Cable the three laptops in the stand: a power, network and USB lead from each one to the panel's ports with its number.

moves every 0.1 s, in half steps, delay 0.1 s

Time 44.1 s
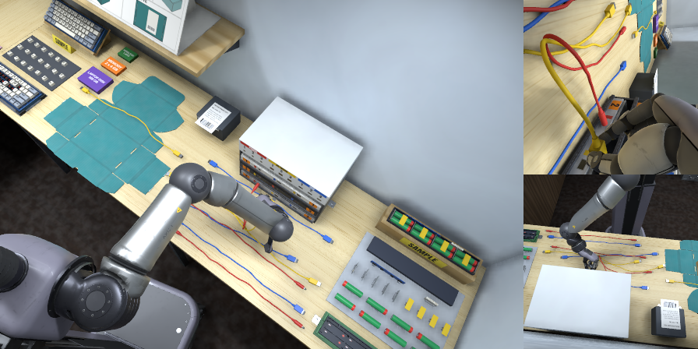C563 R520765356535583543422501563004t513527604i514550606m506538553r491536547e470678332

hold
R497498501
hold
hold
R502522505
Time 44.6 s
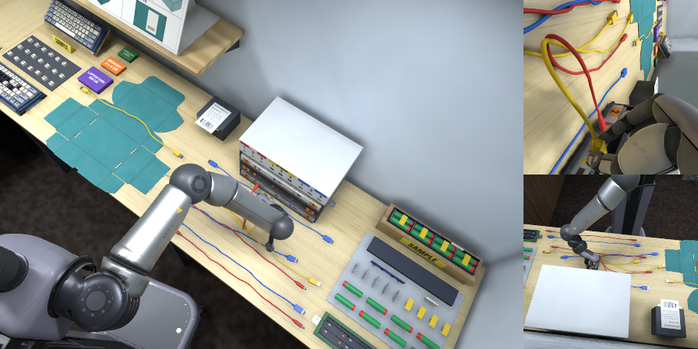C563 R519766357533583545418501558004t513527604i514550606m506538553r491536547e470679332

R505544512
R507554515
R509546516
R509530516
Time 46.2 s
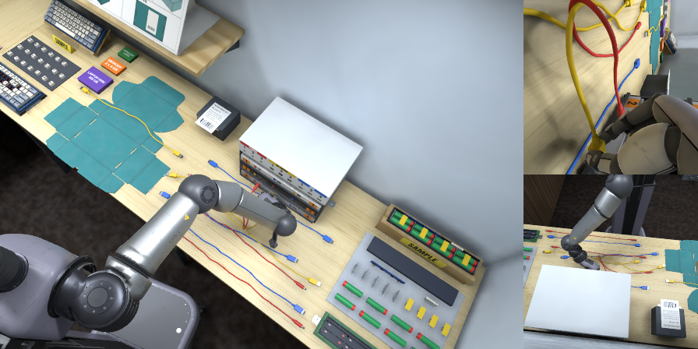C563 R522775362533583545418501558004t515527604i514550606m506538553r491536547e474687330

R503500504
hold
R501498503
R501498503
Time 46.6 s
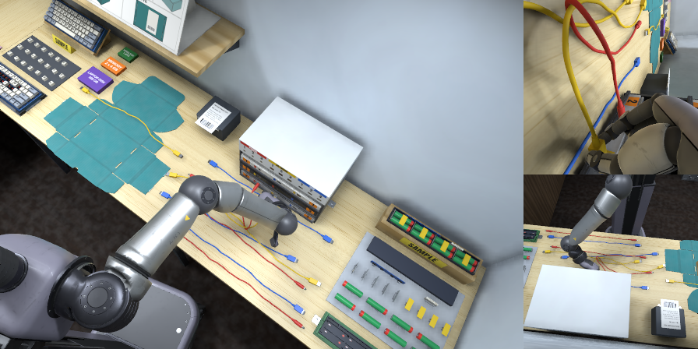C563 R523775363533583545418501558004t514527604i514550606m506538553r491536547e474688330

Rt501512496i501488495
Rt501514495i502486494
Rt501516494i502484493
Rt501518493i503482493
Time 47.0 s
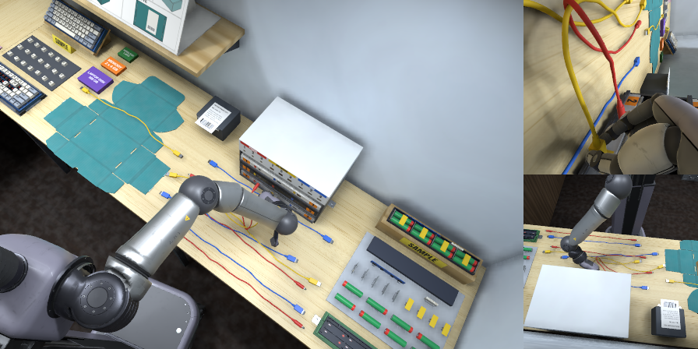C563 R523775363533583545418501558003t514528604i513549605m506538553r491536547e474688330

R500500500504500497500t503528487i506474486
R500500500512500491500t504532483i507469482
R500502500519498485500t503533483i507468481
R501502503526498482500
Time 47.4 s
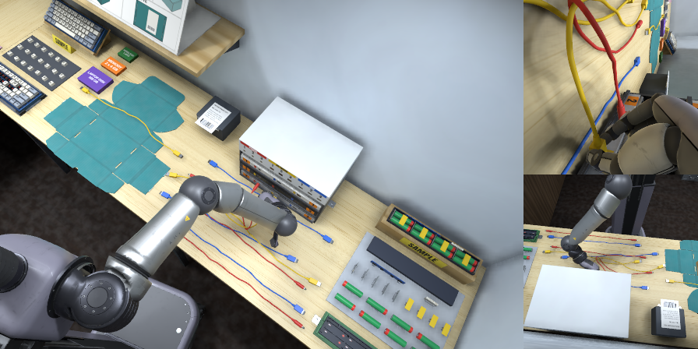C563 R523775363534582547418501558002t514529604i513549605m506538553r491536547e474688330

R503502504527498480500
R504502505528498481500
R506502506522498485500
R507500508515496490500
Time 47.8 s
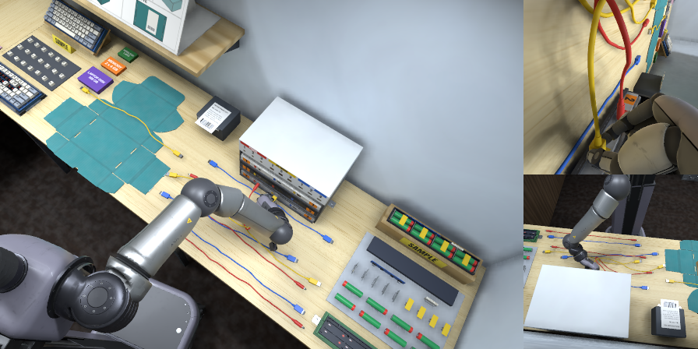C563 R523775364541569560417501556002t514529604i513549605m506538553r491536547e475689329

R509498512
R512498516504496497500
R514498517
R512498516503496499500
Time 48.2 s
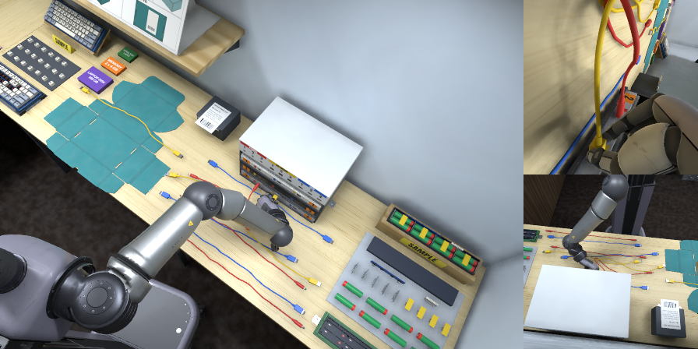C563 R524775365542565563416501555002t515529604i514549605m506538553r491536547e476691328

R510498515
R510498515
R510500515501500498500
Rt501531483i507467480
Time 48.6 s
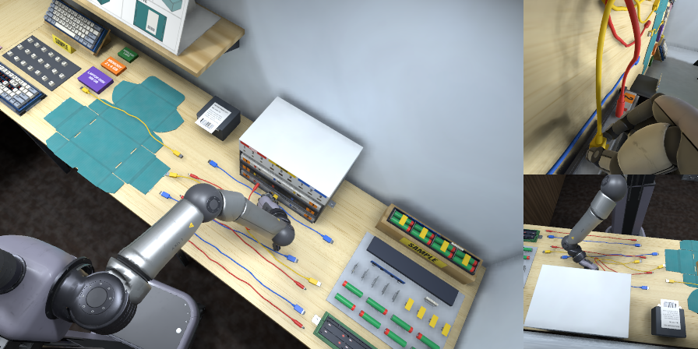C563 R525775365541565564415500553001t516530604i514550605m506538553r491536547e477692327

hold
hold
R501502503
R493504496t500524489i505473487
R492504493t500508497i502490497
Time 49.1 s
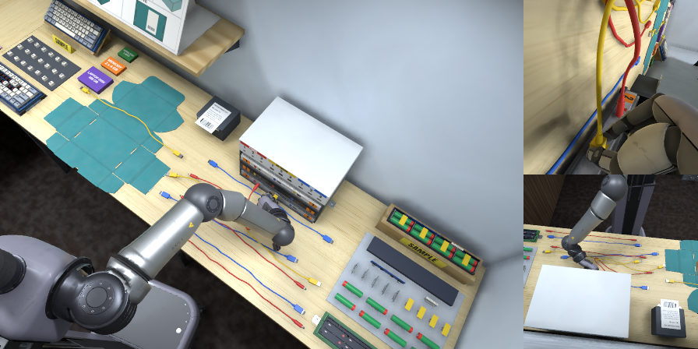C563 R525775365541565564415501553001t516530604i513550605m506538553r491536547e477692327

Rt501499500i500501500
Rt501498500i500502500
Rt501497500i499503500
Rt501497500i500503500
